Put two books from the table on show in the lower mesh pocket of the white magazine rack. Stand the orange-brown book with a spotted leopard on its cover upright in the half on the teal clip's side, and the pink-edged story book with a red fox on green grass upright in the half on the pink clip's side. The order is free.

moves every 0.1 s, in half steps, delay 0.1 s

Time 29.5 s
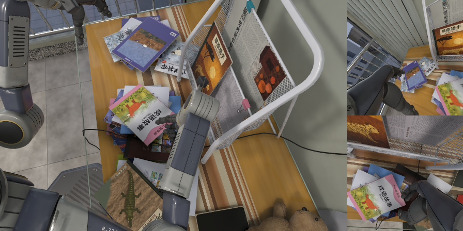C565 R486681321417551524548586482030t514524624i524569626m506570626r490540566l478540559e490632239 L442621375500600500448500415096t515512623i521394624m504394625r487393622l472396602e406624304

R486556468499506519500
R491532481500504510500
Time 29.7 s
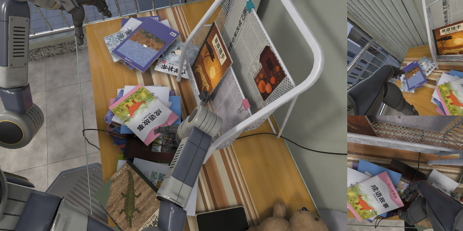C565 R485686318415546525542589481030t514524624i524569626m506570626r490540566l478540559e488635237 L442621375500600500448500415096t515512623i521394624m504394625r487393622l472396602e406624304

hold
hold
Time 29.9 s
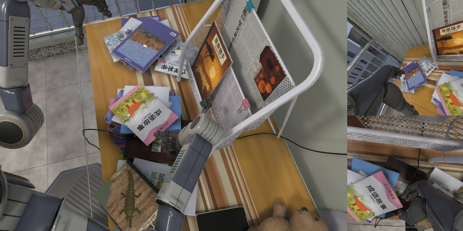C565 R484689317414543526539590481030t514524624i524569626m506570626r490540566l478540559e486638236 L442621375500600500448500415096t515512623i521394624m504394625r487393622l472396602e406624304

R497498498498500499500
hold
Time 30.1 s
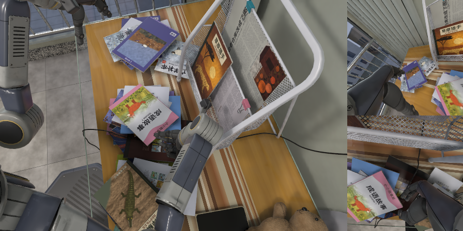C565 R484689317414543526539590480030t514524624i524569626m506570626r490540566l478540559e486638236 L442621375500600500448500415096t515512623i521394624m504394625r487393622l472396602e406624304

R492508501
R485520504
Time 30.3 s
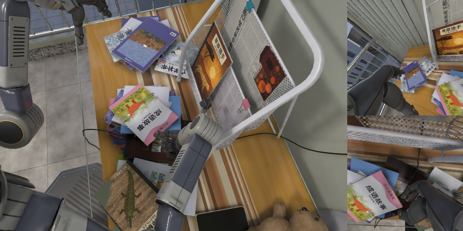C565 R484689317414543526539590480030t514524624i524569626m506570626r490540566l478540559e486638236 L442621375500600500448500415096t515512623i521394624m504394625r487393622l472396602e406624304

R478526503
R476526505500500500500
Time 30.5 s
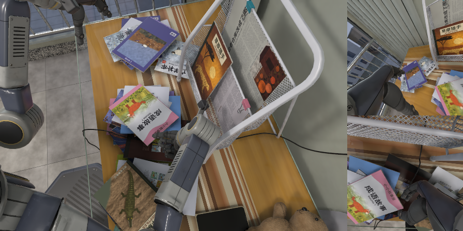C565 R481693317414543526539590480030t514524624i524569626m506570626r490540566l478540559e484640236 L442621375500600500448500415096t515512623i521394624m504394625r487393622l472396602e406624304

R472520507e496508505
R470510508
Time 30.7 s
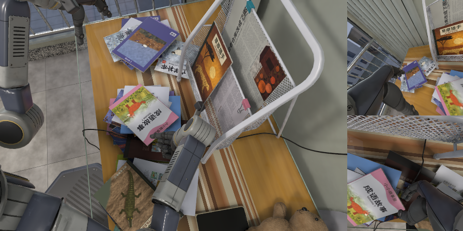C565 R479696318413543526539590480030t514524624i524569626m506570626r490540566l478540559e483641237 L442621375500600500448500415096t515512623i521394624m504394625r487393622l472396602e406624304

R468502509500500500500
R467500508
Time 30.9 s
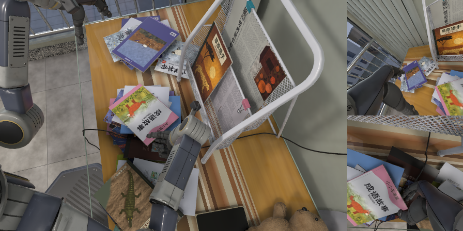C565 R475696319414543526539590480030t514524624i524569626m506569625r490540566l478540559e483642237 L442621375500600500448500415096t515512623i521394624m504394625r487393622l472396602e406624304

R470500508
R475500507
